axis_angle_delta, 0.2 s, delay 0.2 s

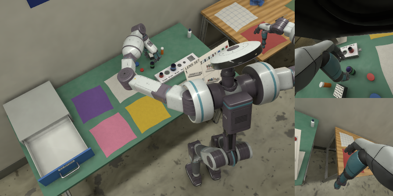R 517 -502 282, 0 0 -100, 99 -15 0, 119, tips 21 -14 152, 30 130 154, 6 130 155. L 729 257 118, 0 0 -100, 76 65 0, 58, tips 21 -19 153, 29 -97 154, 6 -97 154. Base. Camera -620 606 1742, 52 -11 -85, -28 -96 -5

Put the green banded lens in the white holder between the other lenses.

right position: 0.0 0.0 0.0; thumb: 0.0 0.0 0.0; index: 0.0 0.0 0.0
left position: 0.0 -0.1 -0.8; rotation: 0.93 -0.26 0.27 0.2; gripper: 5.8; thumb: 0.0 0.0 0.0; index: 0.0 0.0 0.0; middle: 0.0 0.0 0.0
base: 0.0 0.0 0.0
